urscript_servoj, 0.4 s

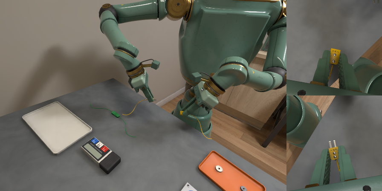R joints 20 82 -37 117 121 -71 -51, 337 -321 103, -1 50 -87, 100 3 1, 15. L joints 48 -9 -58 80 77 -98 2, 402 -181 99, -3 -50 -86, -100 7 0, 15. Torso joints 366. Camera 861 -330 459, -83 -4 -56, -8 99 6
servoj([0.3469, 1.4333, -0.6447, 2.0354, 2.1148, -1.2406, -0.8967]) # right
rq_move(221) # right
servoj([0.8370, -0.1514, -1.0151, 1.3988, 1.3513, -1.7162, 0.0262]) # left
rq_move(220) # left
set_torso([0.366])

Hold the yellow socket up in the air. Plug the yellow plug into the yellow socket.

servoj([0.5832, 1.1537, -0.6941, 1.9801, 2.0311, -1.4991, -0.5717]) # right
rq_move(255) # right
servoj([0.8396, -0.1286, -1.0168, 1.4747, 1.3558, -1.7597, 0.1419]) # left
rq_move(255) # left
